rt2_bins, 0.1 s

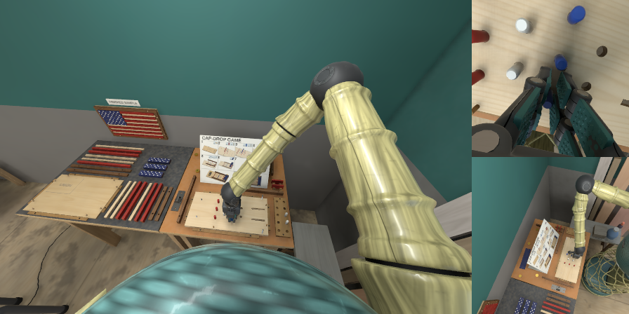R 462 86 894, 0 0 -100, 6 -100 0, 10. Base. Camera 130 13 1683, 69 11 -72, 16 -99 0

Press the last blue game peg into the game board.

0 128 128 127 128 128 128 255 128 128 128
